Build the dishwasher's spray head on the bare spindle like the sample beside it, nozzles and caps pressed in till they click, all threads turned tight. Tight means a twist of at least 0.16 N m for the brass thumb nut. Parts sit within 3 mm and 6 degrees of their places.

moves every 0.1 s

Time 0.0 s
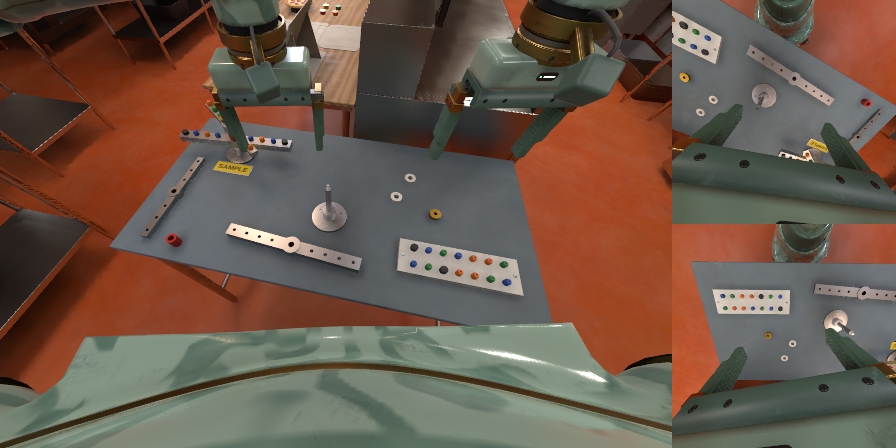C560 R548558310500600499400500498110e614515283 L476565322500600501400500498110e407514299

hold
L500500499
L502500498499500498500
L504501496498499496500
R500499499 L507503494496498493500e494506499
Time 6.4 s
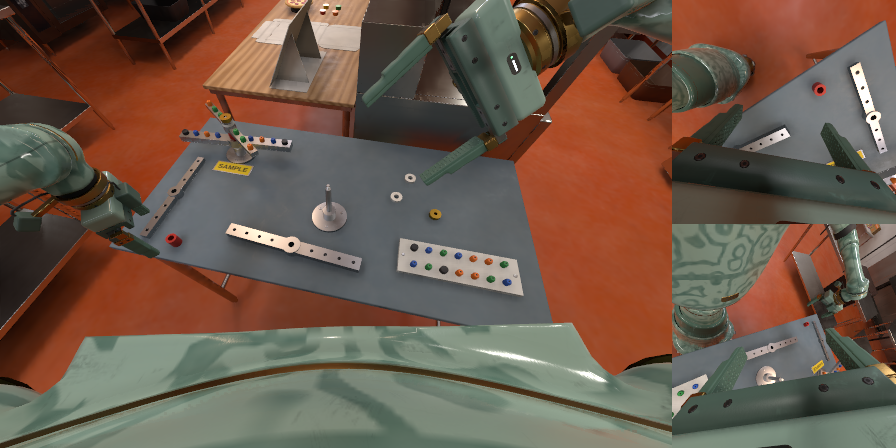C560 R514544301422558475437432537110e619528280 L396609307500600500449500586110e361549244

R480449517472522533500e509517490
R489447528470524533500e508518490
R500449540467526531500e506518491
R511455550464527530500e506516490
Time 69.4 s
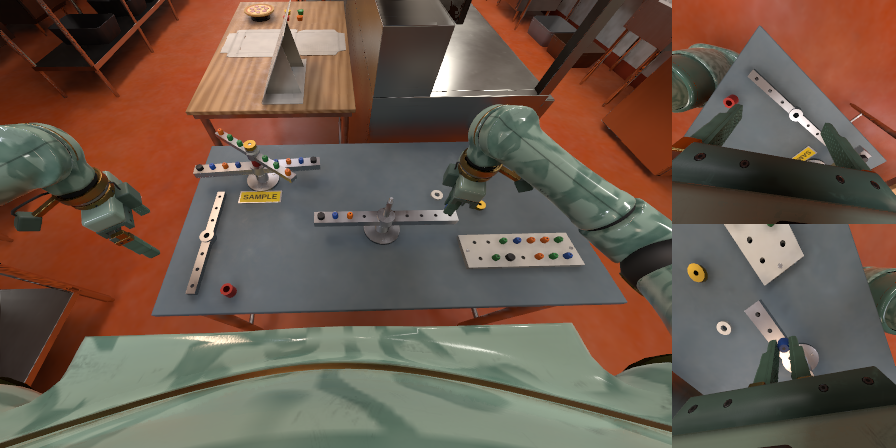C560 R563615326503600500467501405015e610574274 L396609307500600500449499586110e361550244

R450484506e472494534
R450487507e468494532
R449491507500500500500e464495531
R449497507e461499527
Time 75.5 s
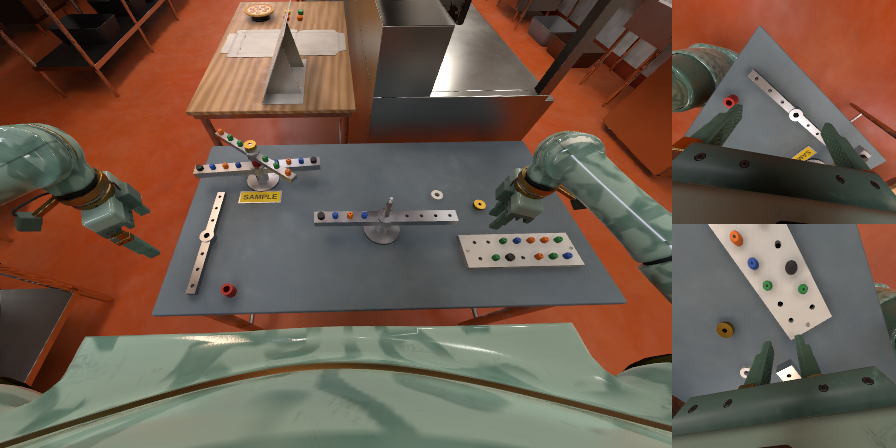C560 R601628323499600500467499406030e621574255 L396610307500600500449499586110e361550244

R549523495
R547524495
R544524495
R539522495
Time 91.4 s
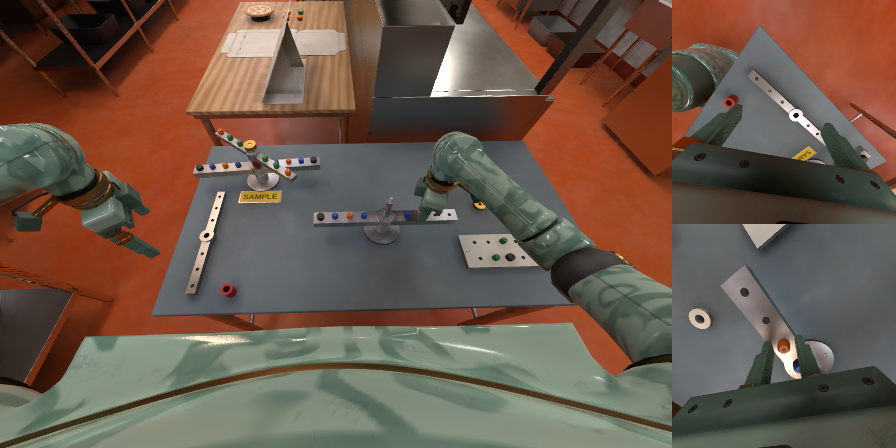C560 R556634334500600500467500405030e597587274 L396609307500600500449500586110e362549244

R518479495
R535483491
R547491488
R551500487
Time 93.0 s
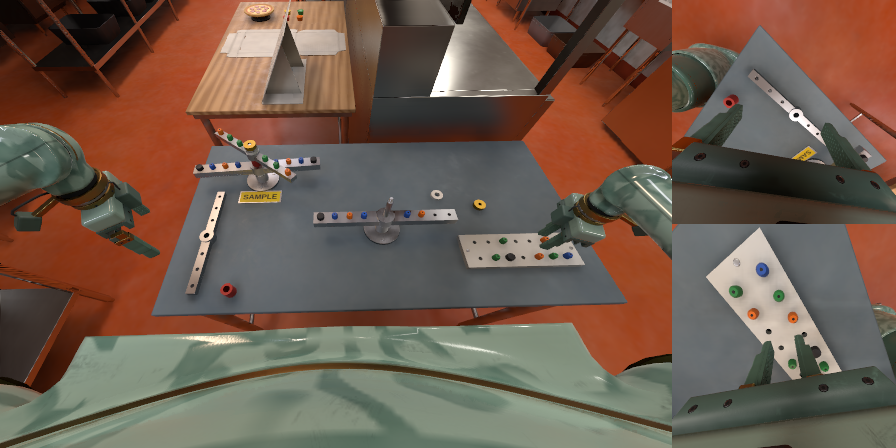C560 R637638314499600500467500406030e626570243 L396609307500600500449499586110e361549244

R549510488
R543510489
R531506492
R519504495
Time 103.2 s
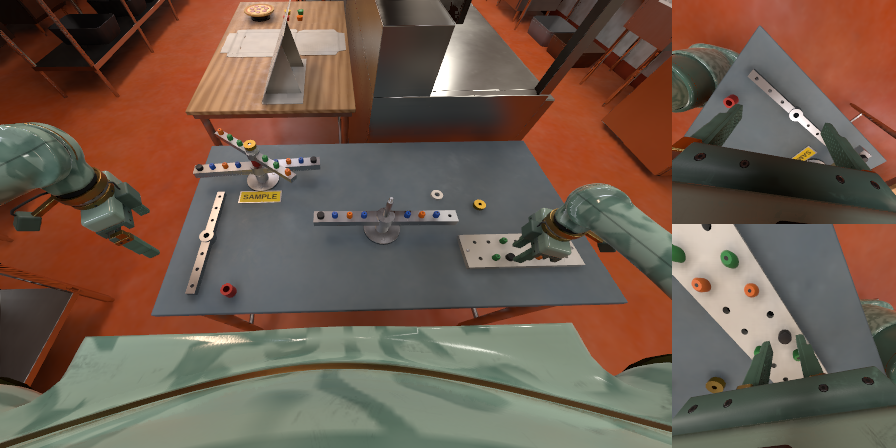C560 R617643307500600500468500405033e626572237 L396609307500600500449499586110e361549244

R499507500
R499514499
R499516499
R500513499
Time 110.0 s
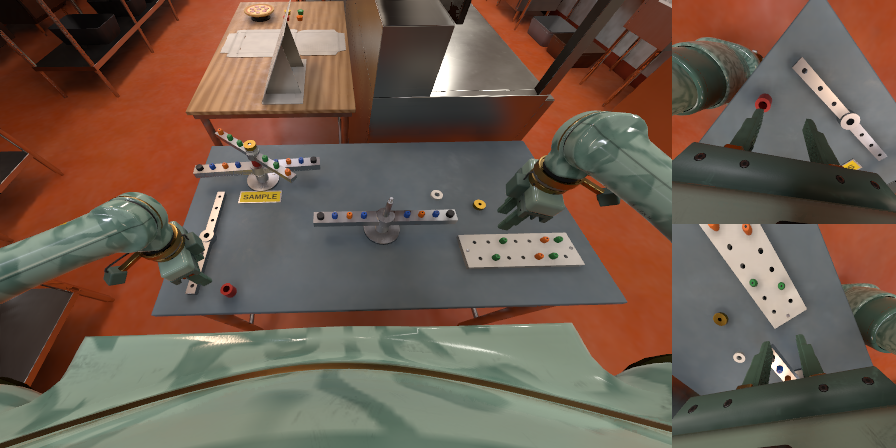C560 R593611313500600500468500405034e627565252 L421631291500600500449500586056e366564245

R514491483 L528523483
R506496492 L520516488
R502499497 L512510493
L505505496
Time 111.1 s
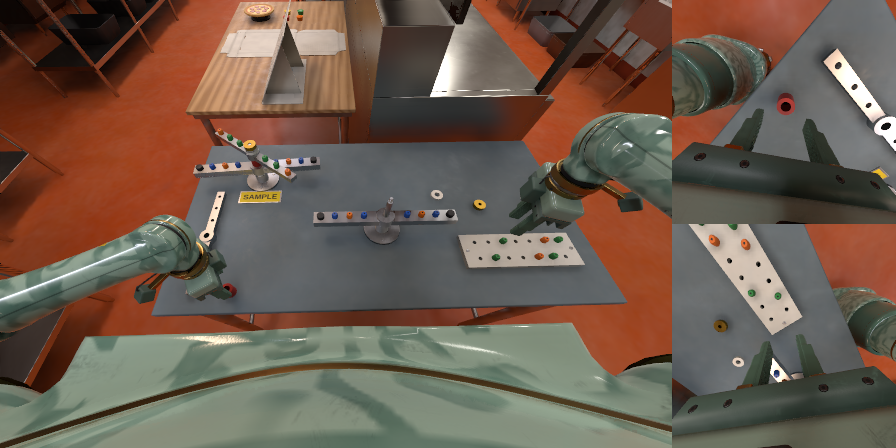C560 R595609310500600500468500405034e630559247 L429637287501600500449500586056e370572245

L496513499
L496516498
L497516499
L499517500
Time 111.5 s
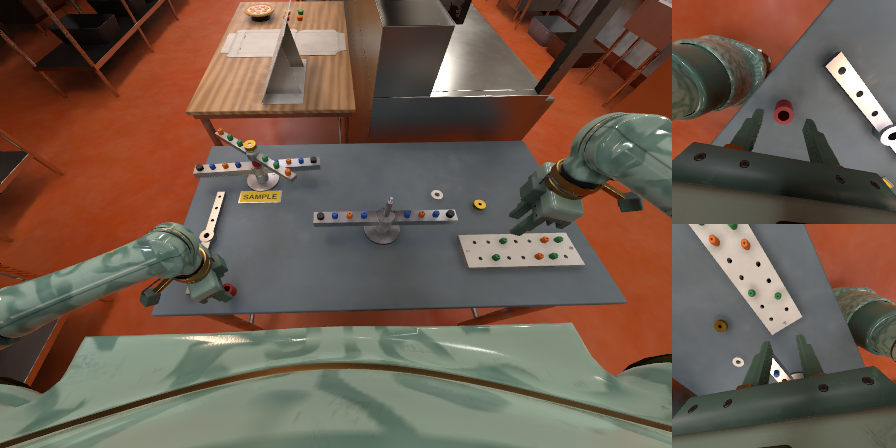C560 R595609310500600500468500405034e630559247 L427644286501600500449500586056e371574244

L500516500
L500514499
L500510499
L501505500
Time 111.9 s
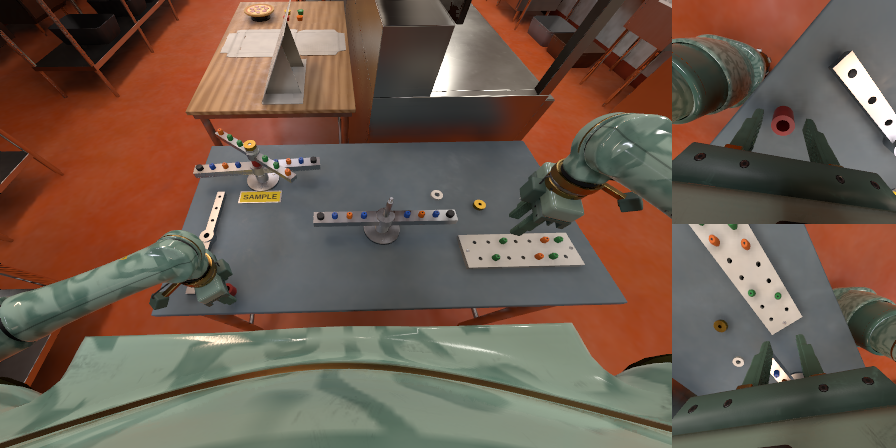C560 R595609310500600500468500405034e630559247 L427650286501600500449501586056e373576243

L500502500
hold
hold
L500499500500500500460
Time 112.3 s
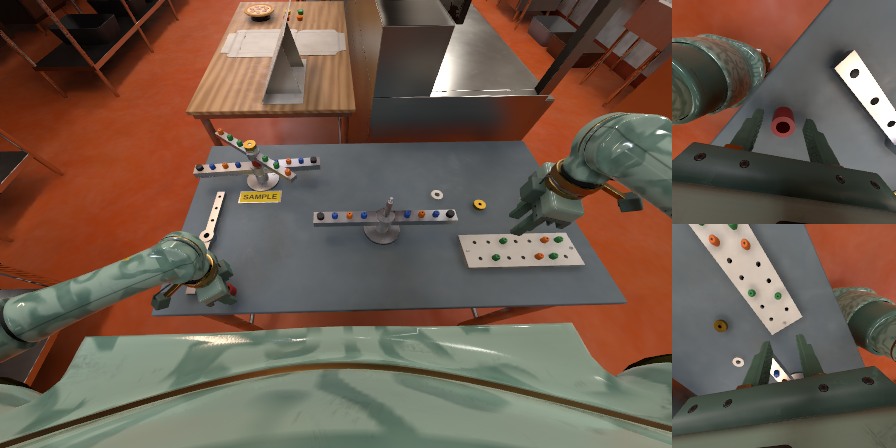C560 R595609310500600500468500405034e630559247 L427650286500600500449500586056e373577243

L500499500500500500460
L500499500500500500460
L500500500500500500490
L500500500500500500490
L500500500500500500490
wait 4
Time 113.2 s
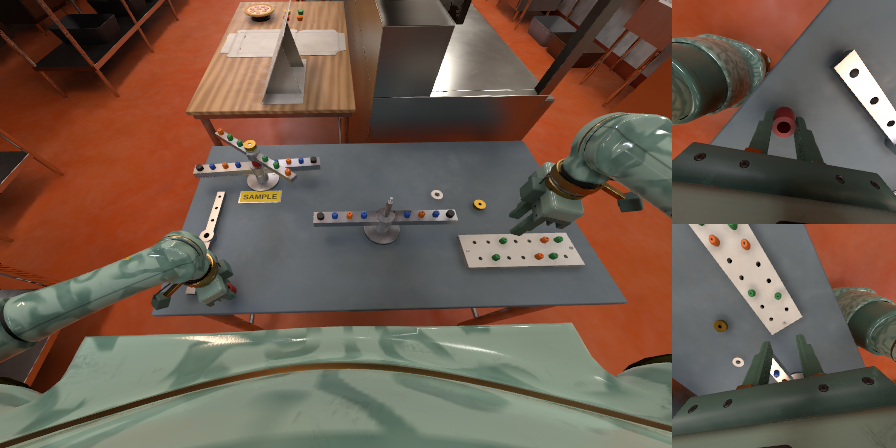C560 R595609310500600500468500405034e630559247 L427650286500600500449501586029e373577243

L500491500
L503481501500499500500
L513472509500496500500
L523468516500493501500
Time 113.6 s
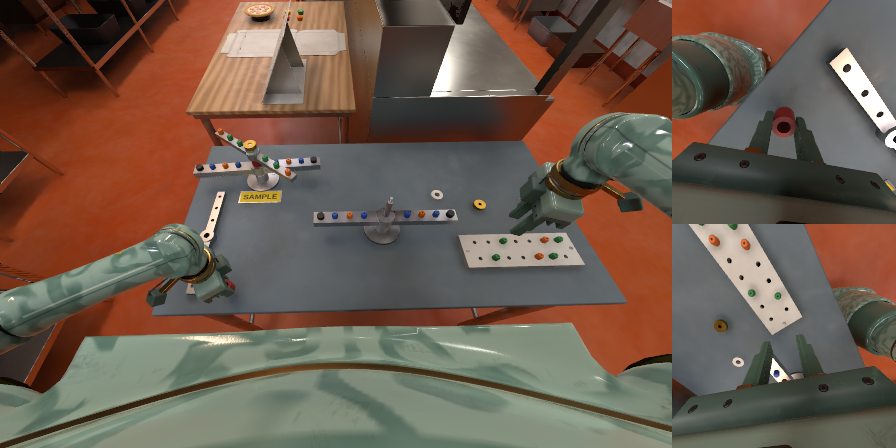C560 R595609310500600500468500405034e630559247 L430643288501600500447500585029e373576246

L531467522499492501500
L535470524499491500500
L536473525500491500500
L537474525500490500500
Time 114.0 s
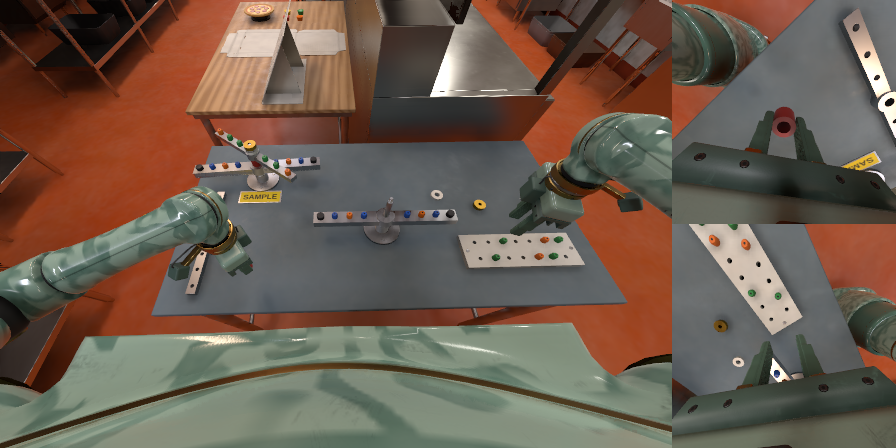C560 R595609310500600500468500405034e630559247 L444630298500600500436500577029e382580262

L537474525500490500500
L537475526500490500500e532496541
L537476526500490500500
L538476526500489499500
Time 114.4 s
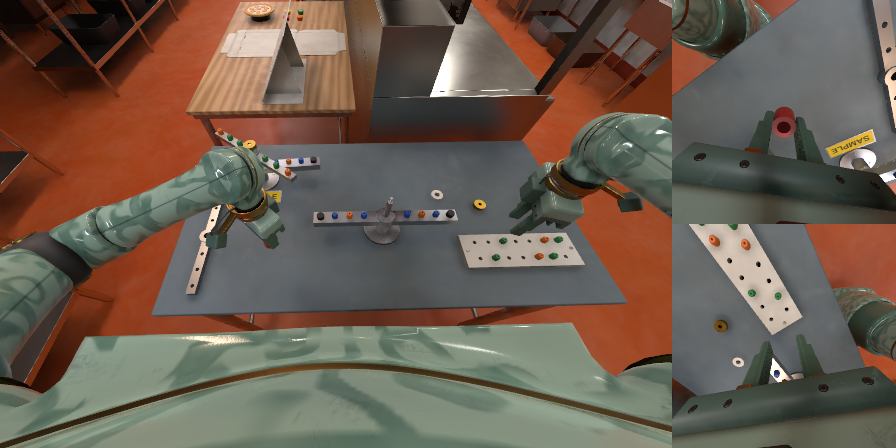C560 R595609310500600500468500405034e630559247 L460620309500600500425500566029e396577280

L538476526500489499500
L537477525500490500500
L534479523500491500500e535485526
L531481521501492500500e532488520
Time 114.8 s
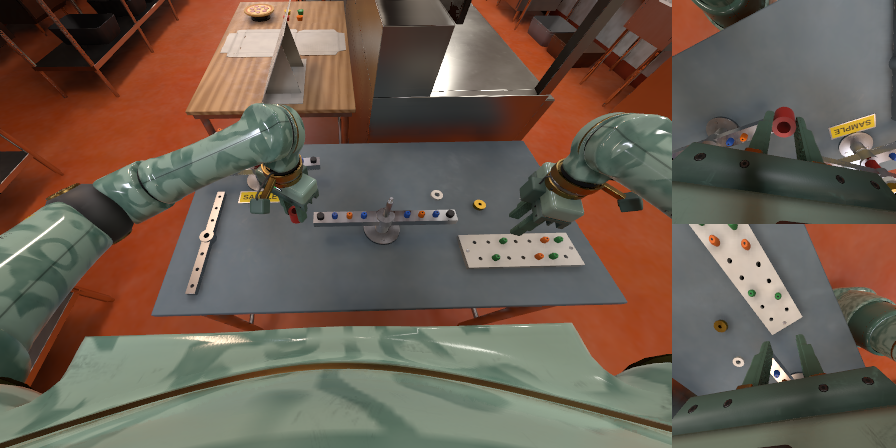C560 R595609310500600500468500405034e630559247 L476610320500600499416500554029e411570294

L523487515501494499500
L514492510501496499500
L506496504
hold
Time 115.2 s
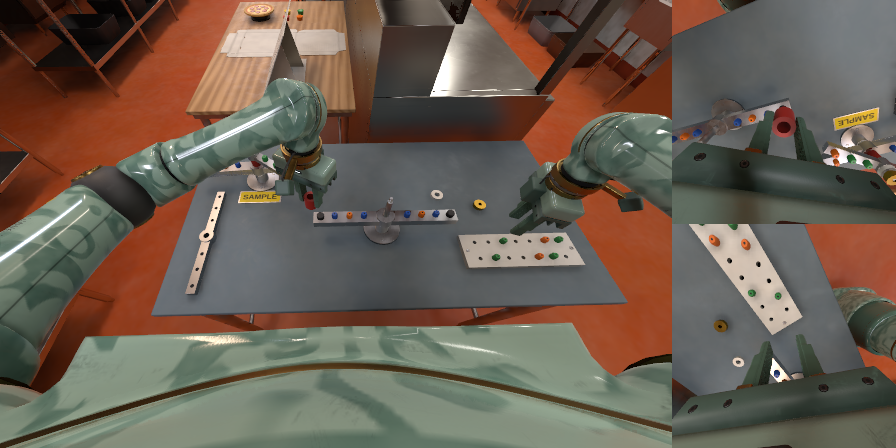C560 R595609310500600500468500405034e630559247 L483606325500600500412500548029e418567298

L499500500500500500500
L499500500
hold
B501494500
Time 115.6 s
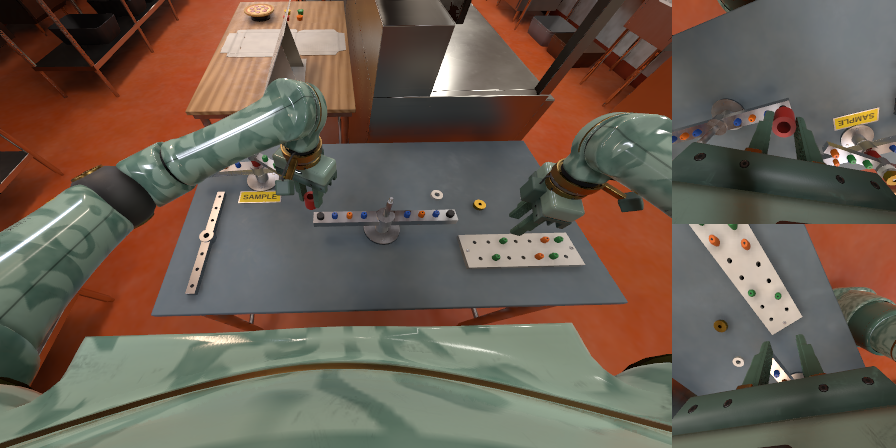C560 R595609310500600500468500405034e630559247 L483606325500600500412500548029e418566298

B504484500
B506472499
B508463498
B510455498
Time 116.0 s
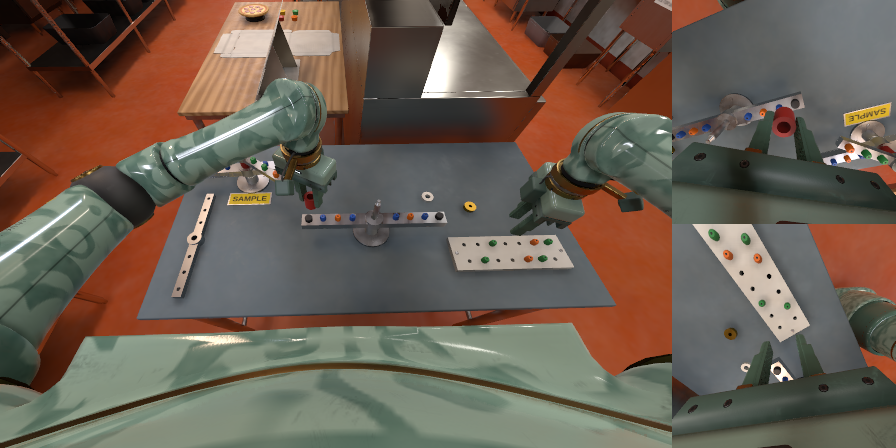C560 R595609310500600500468500405034e630559247 L483606325501600500412500548029e418567298

B512449499
B512447499
B511448498
B511450498
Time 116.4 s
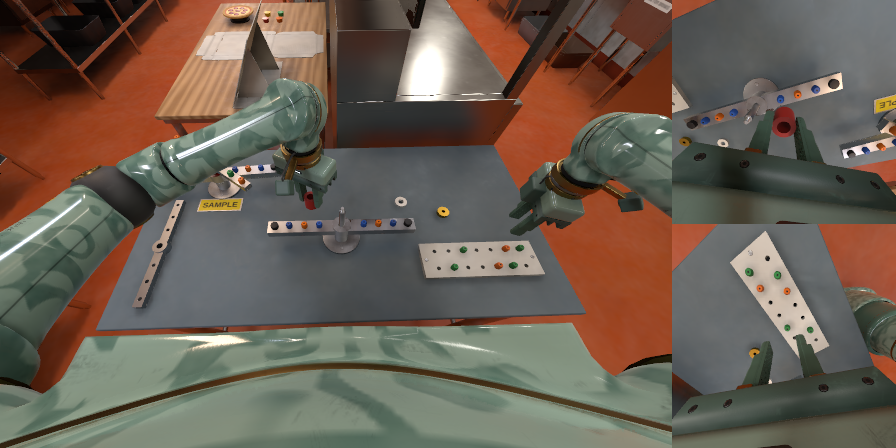C560 R595609310500600500468500405034e630559247 L483606325500600500412500548029e418567298

B510456499
B508463499
B506473499
B504484499
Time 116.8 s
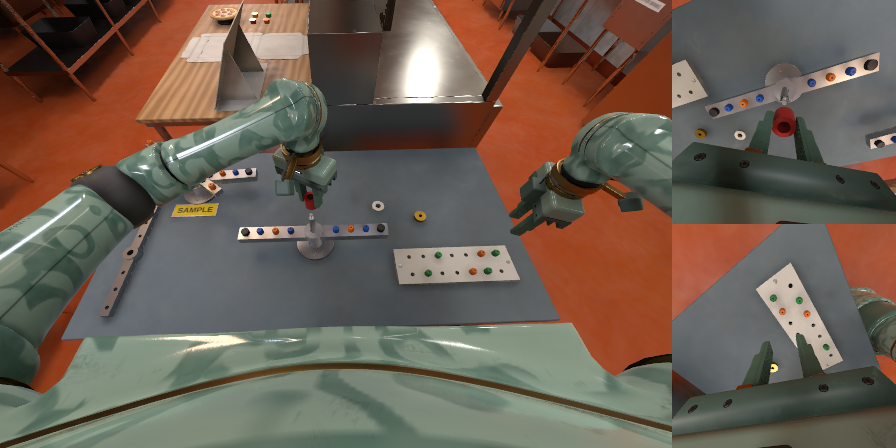C560 R595610310499600500468499405034e629559247 L482606325500600500412500548029e417566298

hold
hold
hold
hold
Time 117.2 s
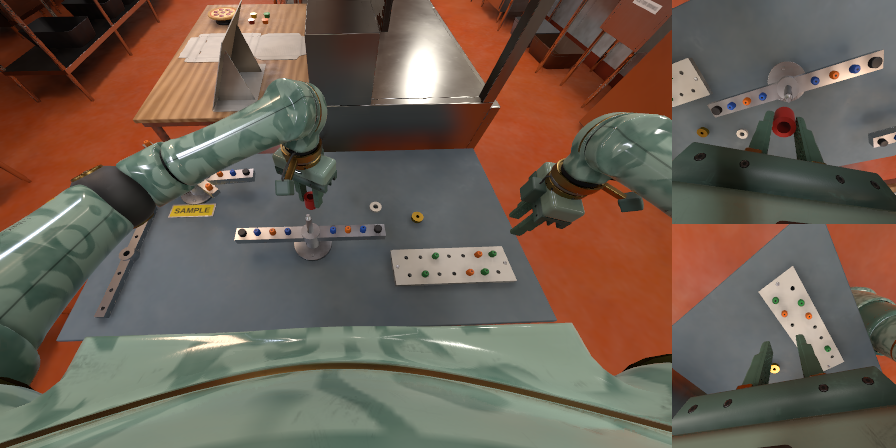C560 R595609310500600500468500405034e631559247 L483606325501600500412500548029e418567298

hold
hold
hold
L498502500
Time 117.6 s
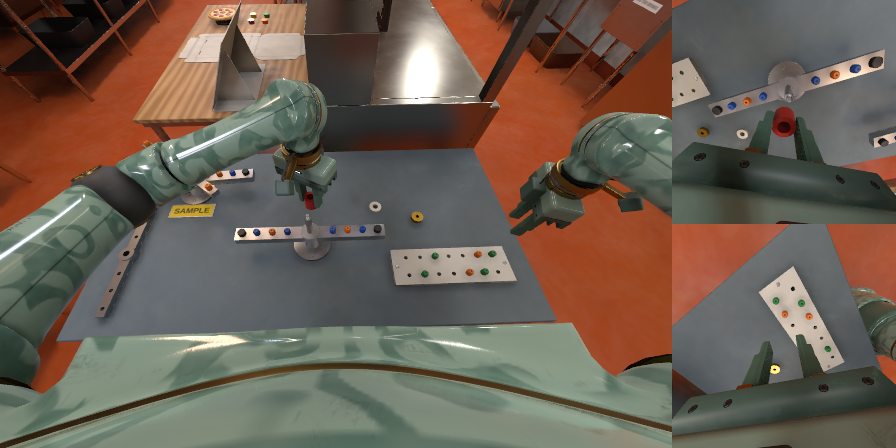C560 R595609310500600500468500405034e630559247 L483606325500600500412500548029e418567298

L498505500
L498506500
L498504500
L498502500500499500500
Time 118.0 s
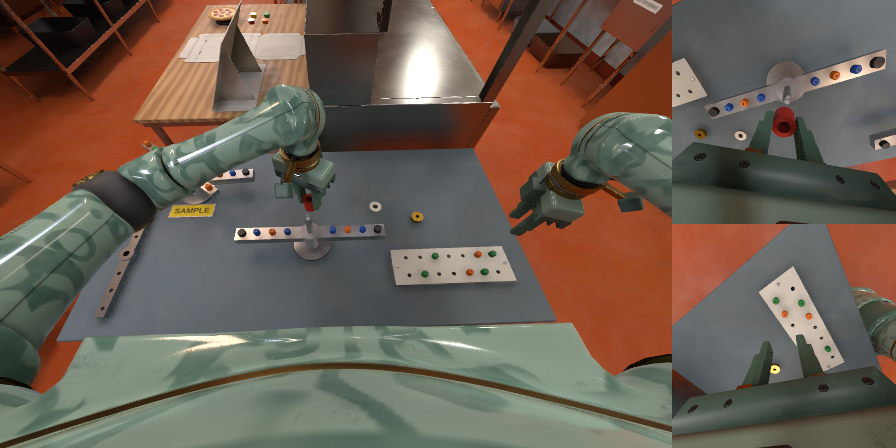C560 R595609310500600500468500405034e630559247 L482608325500600500412500548029e417568297

hold
hold
hold
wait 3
L498502494
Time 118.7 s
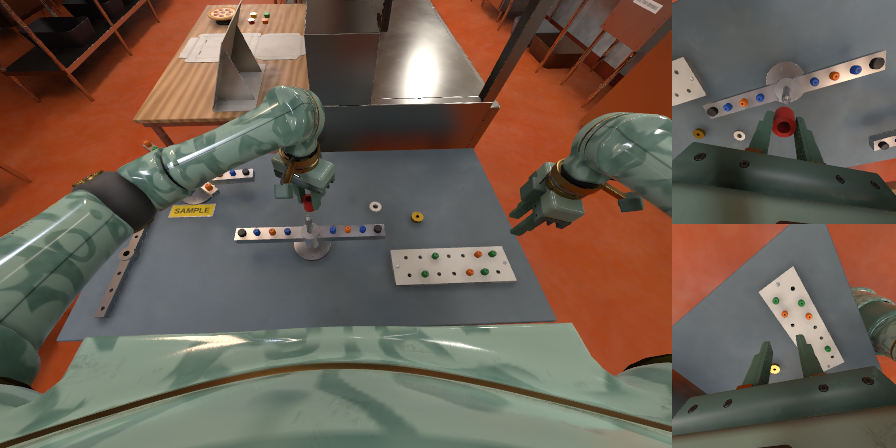C560 R595609310500600500468500405034e630559247 L482609325500600500412500548029e417568297

L495504490
L495508490
L497510494
L499512497
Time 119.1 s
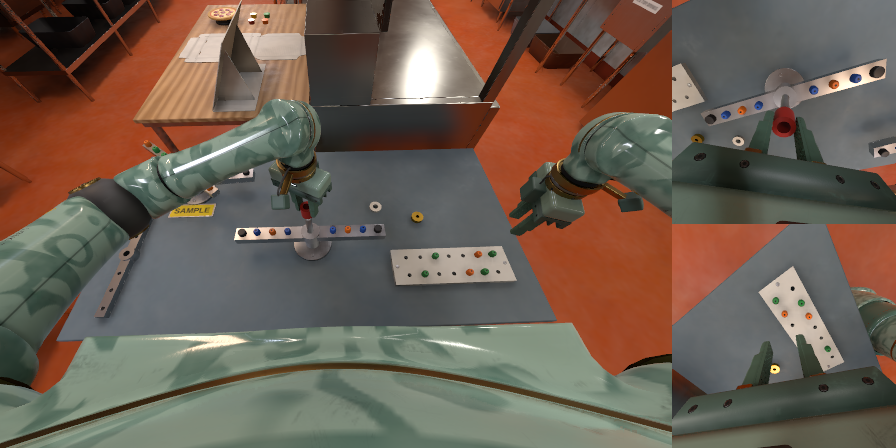C560 R595609310500600500468500405034e630559247 L480612322500600500412500548029e415570295

L499512499
L500511500
L500509500
L500505500
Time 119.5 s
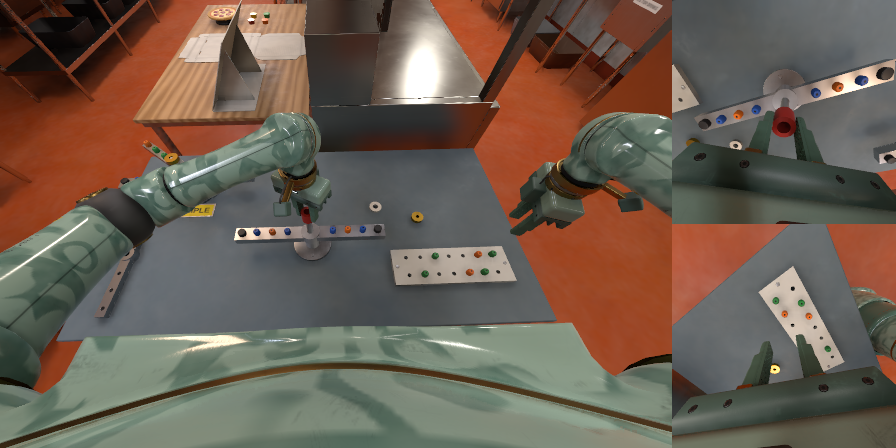C560 R595609310500600500468500405034e630559247 L480617322500600500412500548029e415574293

hold
hold
hold
hold
L500506500e502508496
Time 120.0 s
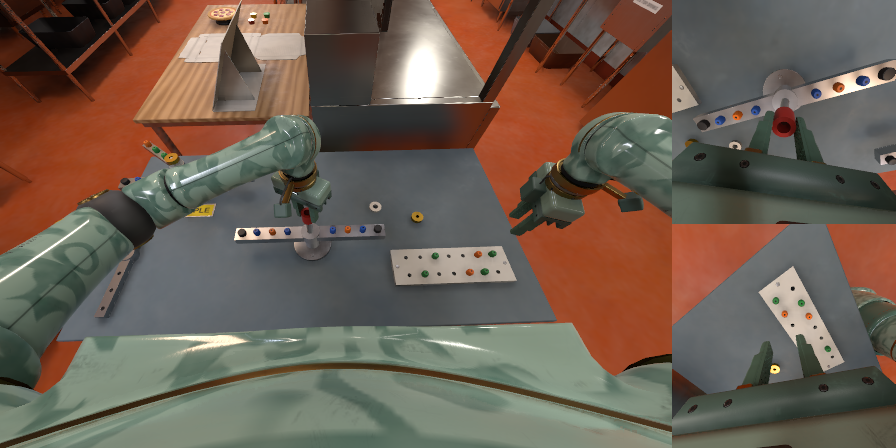C560 R595609310500600500468500405034e630559247 L480617322500600500412500548029e415574293

L500514500
L500522500
L500525500
L500523501
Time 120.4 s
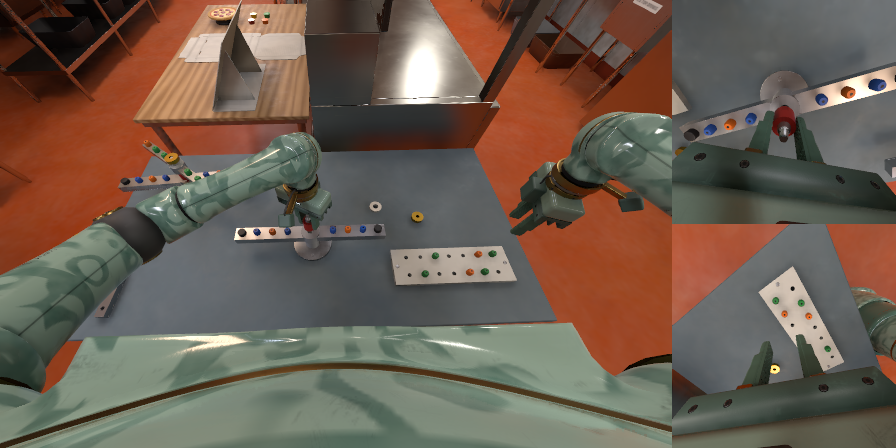C560 R595609310500600500468500405034e630559247 L480627322500600500412500548029e417580289

L500517501
L500511501
L500507501
hold
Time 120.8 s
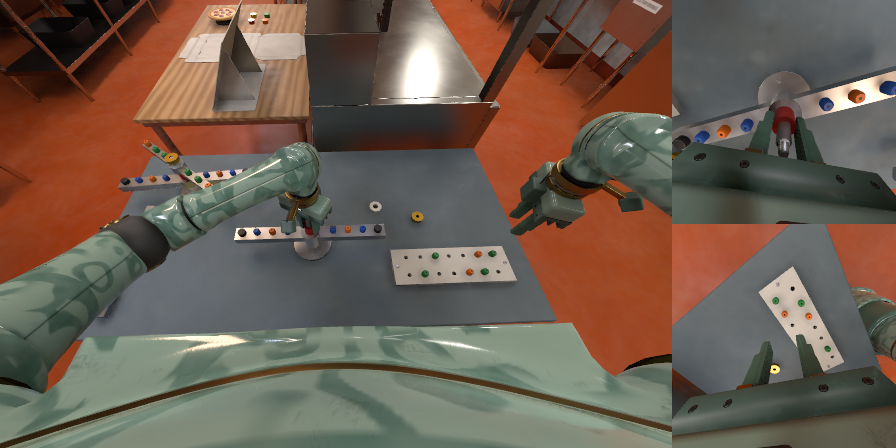C559 R595609310500600500468500405034e630559247 L480631322500600500412500548029e417583287

hold
hold
L500500500
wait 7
L500500500500500500516
hold
hold
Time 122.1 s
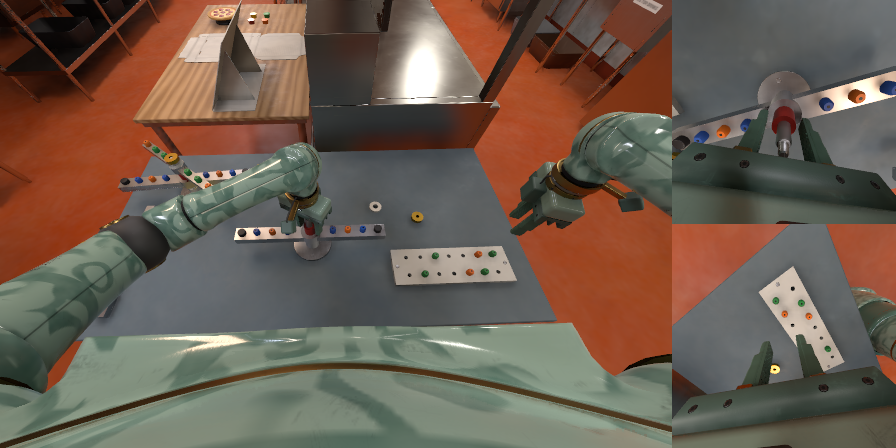C560 R595609310500600500468500405034e630559247 L480631322500600500412500548045e417583287

hold
hold
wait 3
L500490500
L499478500
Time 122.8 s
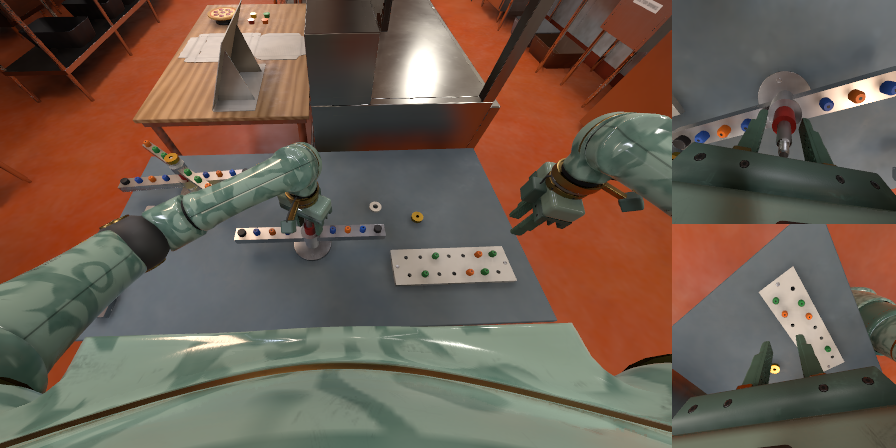C560 R595609310500600500468500405034e630559247 L480630322500600500412500548045e417582288

L498463500
L494454499500500500505
L479461499500498500500
L461475499499495500500e466483496
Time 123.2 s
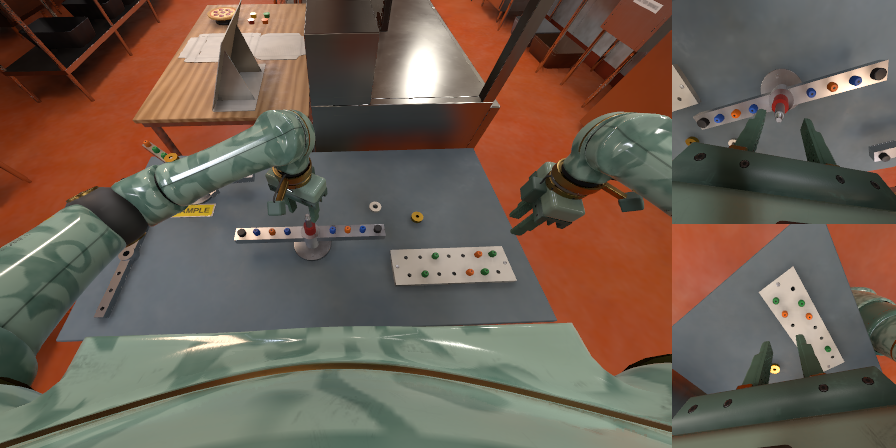C560 R595609310500600500468500405034e630559247 L476613322500600501412500547050e411571293

L449489499499494500500e460493484
L445499499499494500500e458497477
L445505499500494500500e461499473
L446508499500493500500e463500470
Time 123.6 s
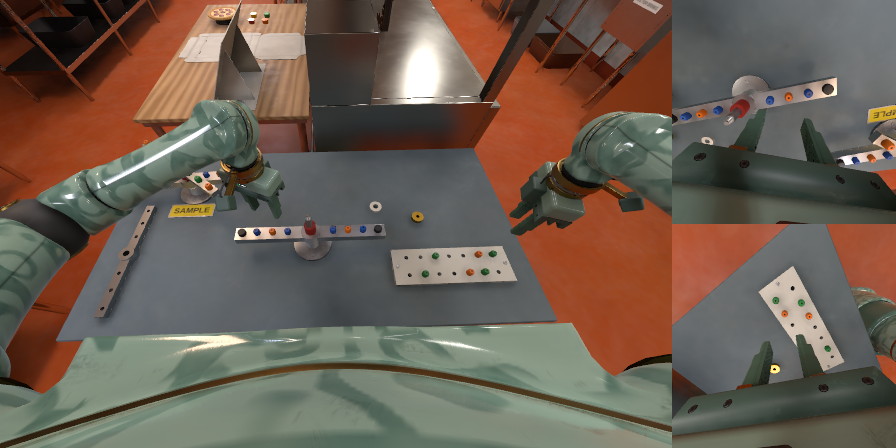C560 R595609310500600500468500405034e630559247 L454611322501600500408501539050e394569284

L446510499500493500500e467499469
L447511500500494501500e471499469
L447512500500494501500
L446513500500494500500
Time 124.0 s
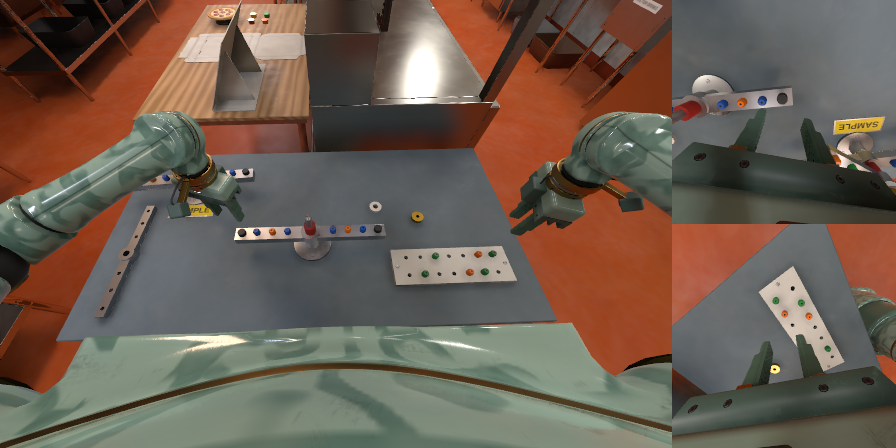C560 R595609310500600500468500405034e630559247 L431616322500600500404500530050e380569271

L447513499500494500500
L448514499500493500500
L448514499500493500500
L448515500500494501500
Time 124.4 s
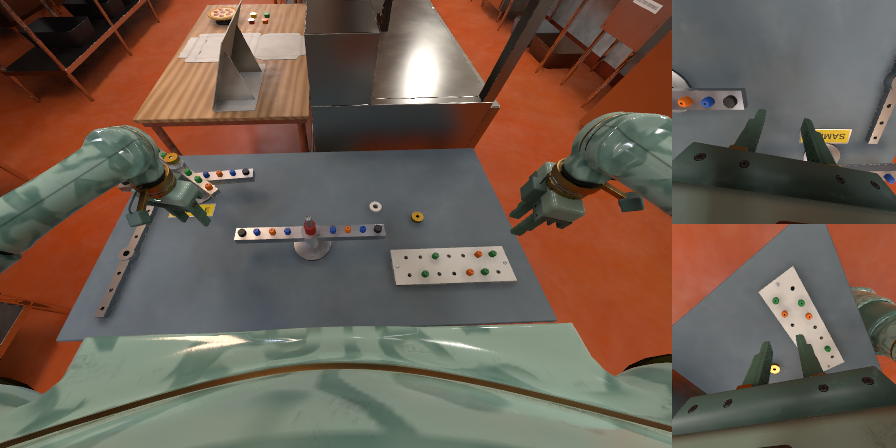C560 R595609310500600500468500405034e630559247 L408622321501600500402501520050e372566259

L448515500500494501500
L448515500501494500500
L447516499501494500500
L448516499500494500500
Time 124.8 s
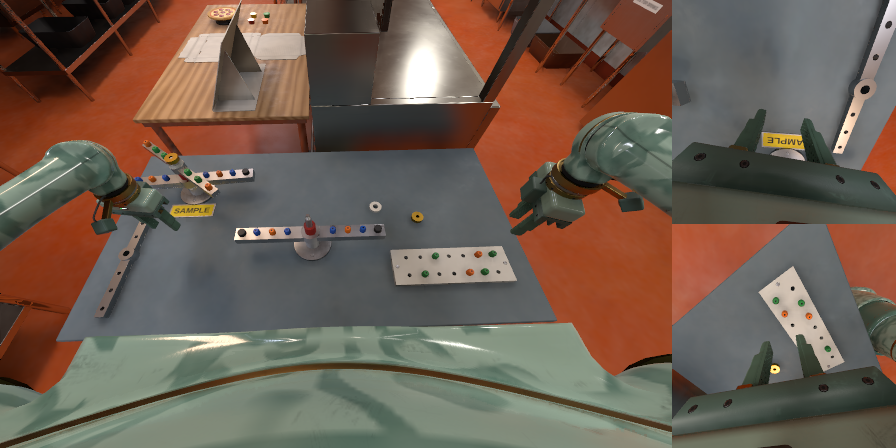C560 R595609310500600500468500405034e630559247 L385629321501600500401501512050e368563252

L448516499500494501500
L449516500501494501500
L452516500501494501500
L457515499500494501500
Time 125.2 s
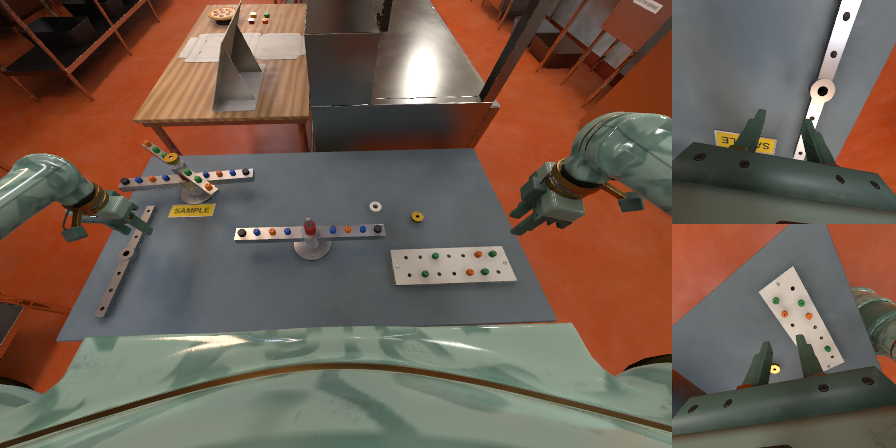C560 R595609310500600500468500405034e630559247 L363636321500600500400500503050e368564251

L469511500500496500500
L481506501
L492502501501499501500
L498500500
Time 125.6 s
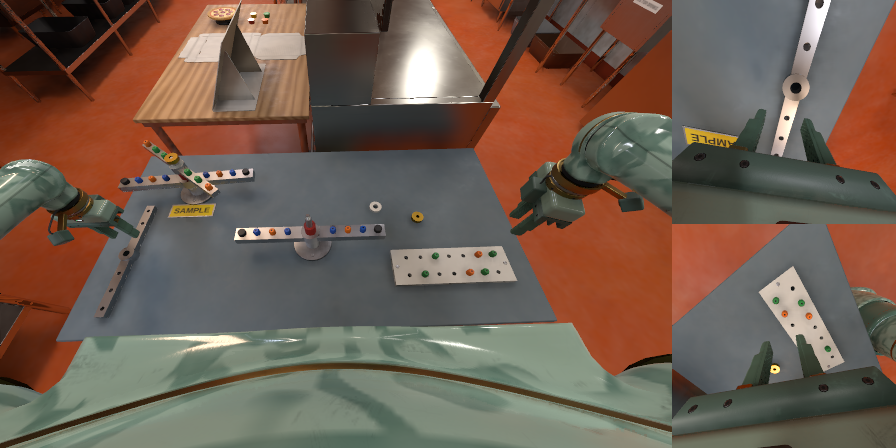C560 R595609310500600500468500405034e630559247 L353639321501600500400501499050e369565253

hold
hold
hold
L498506498
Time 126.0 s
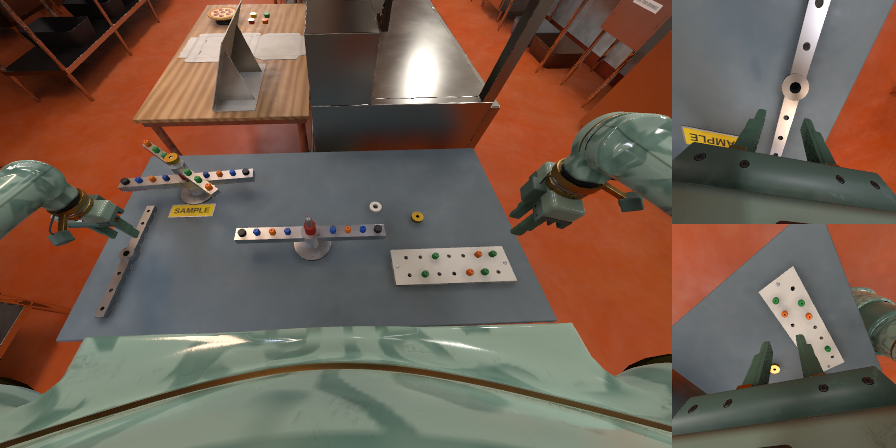C560 R595609310500600500468500405034e630559247 L353639321500600501400500499050e369565253

L495512496
L495515495
L496516496
L498517498
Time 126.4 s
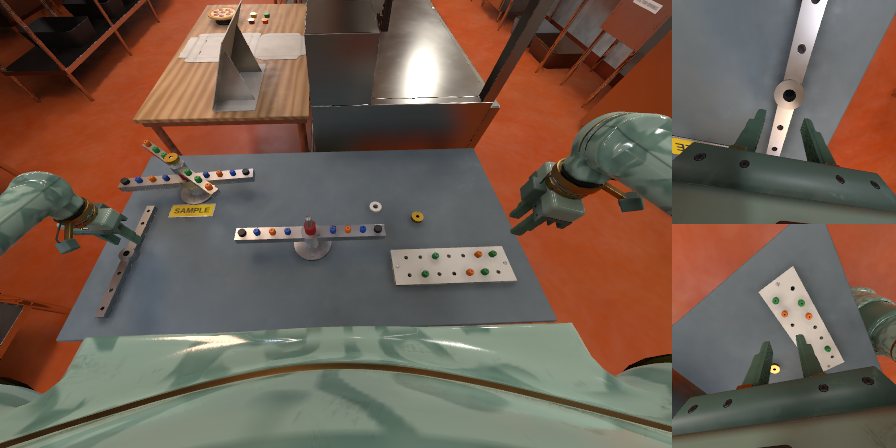C560 R595609310500600500468500405034e630559247 L351646319500600500400500499050e370568253

L499516500
L500513500
L500510500
L500505500
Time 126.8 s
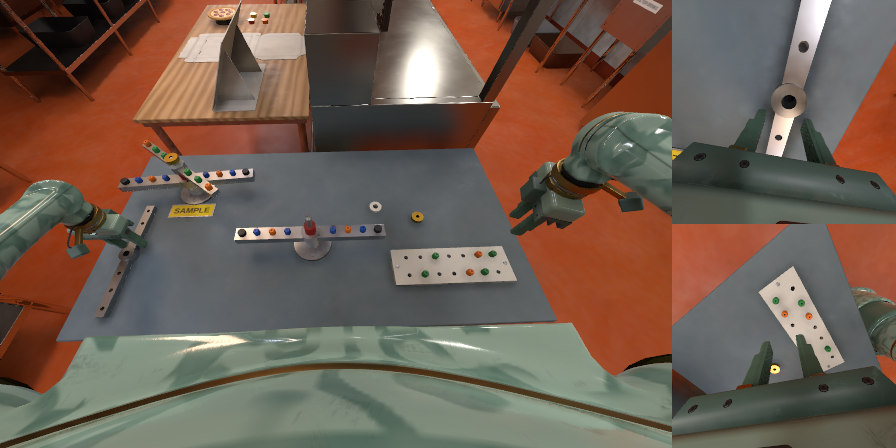C560 R595609310500600500468500405034e630559247 L351652319500600500400500499050e373571255

hold
hold
L500500499500500500460
L500500499500500500460
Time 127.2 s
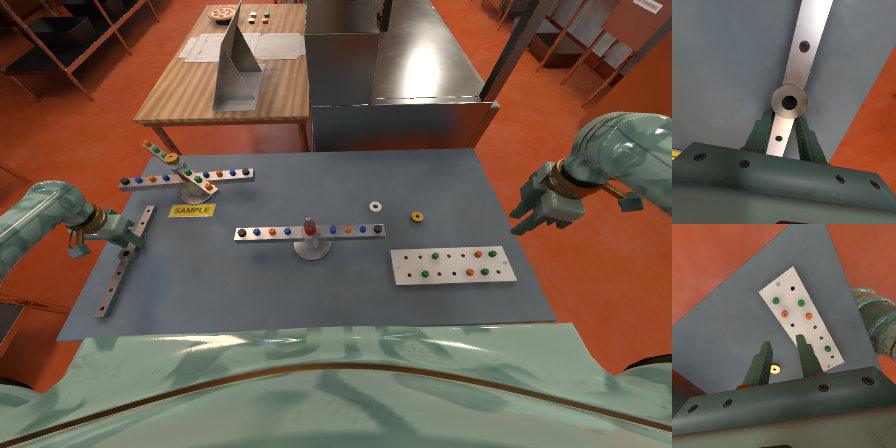C560 R595609310500600500468500405034e630559247 L351652319500600500400500499023e373571255

L500500500500500500465
hold
hold
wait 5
L500489500
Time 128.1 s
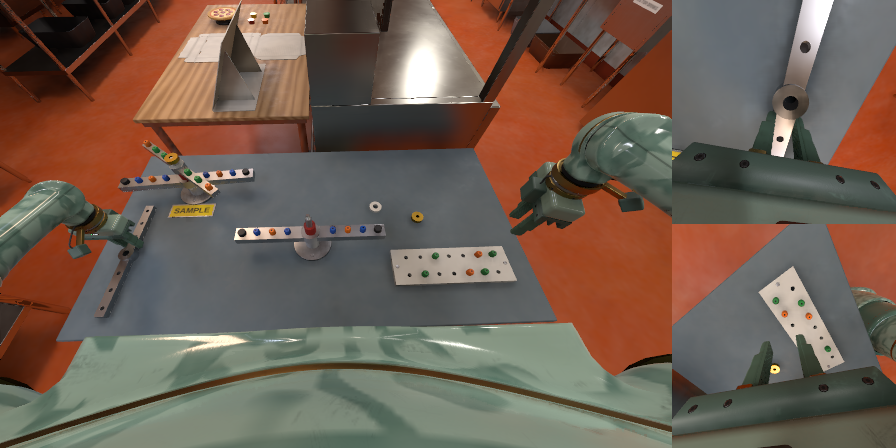C560 R595609310500600500468500405034e630559247 L351652319500600500400500499023e373571255

L502478499500501500500
L507464498500503500500
L514454498499505499500
L524453498499508499500
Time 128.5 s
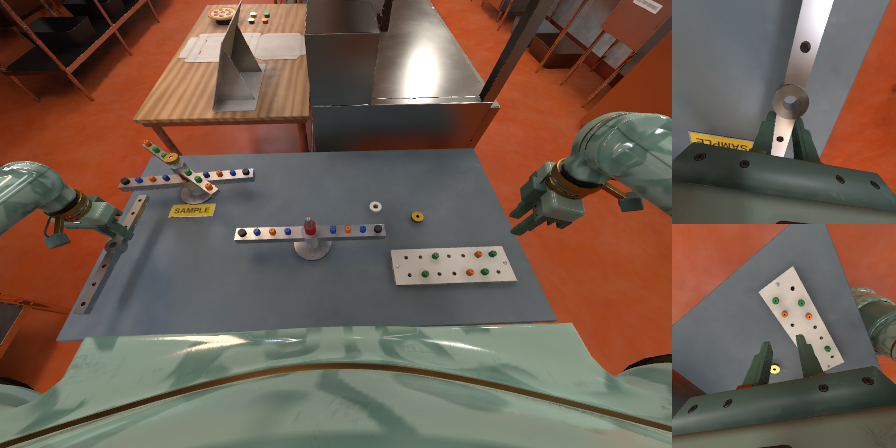C560 R595609310500600500468500405034e630559247 L355635319500600500400500504023e368564250

L533458498500511500500
L541464497500513500500
L546468497499514499500
L548475498499516499500
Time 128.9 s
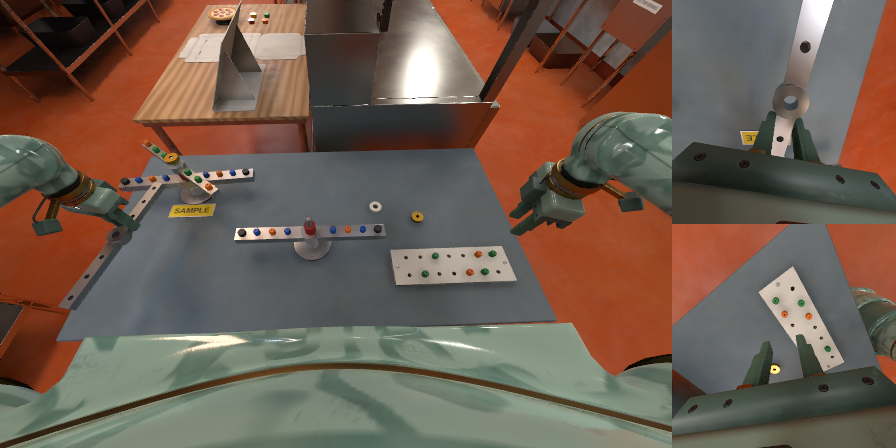C560 R595609310500600500468500405034e630559247 L373621318500600500403500523023e364556247

L551478499500517499500
L553482500500517499500
L553484500500517500500
L553486501500517500500e511515519
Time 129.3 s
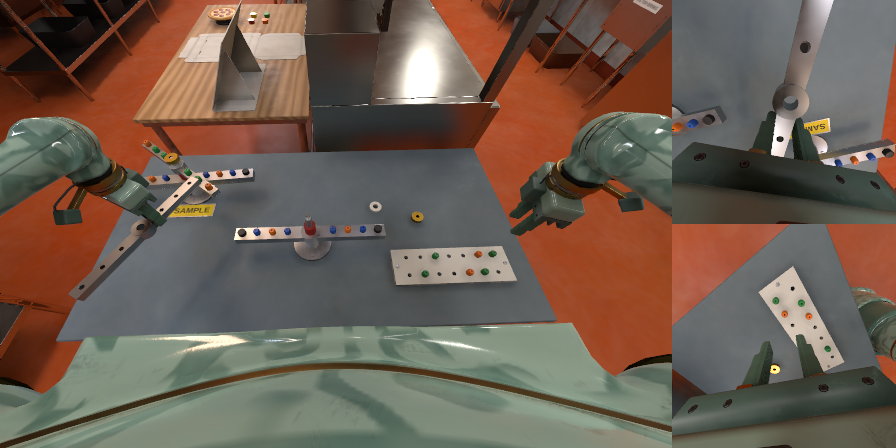C560 R595609310500600500468500405034e630559247 L395614318499600501412499547023e365557251

L554488502500518500500
L554491503499518500500
L555492503499518500500
L555493503500517499500
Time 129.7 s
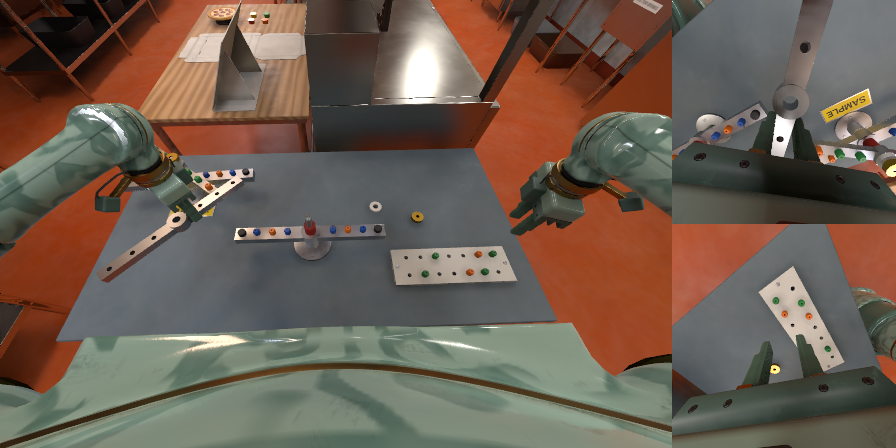C560 R595609310500600500468500405034e630559247 L418610319500600500427500568023e373564262

L554494504500517499500
L554495504500518500500
L554496505500518500500e532511533
L553497506500517500500e535511531
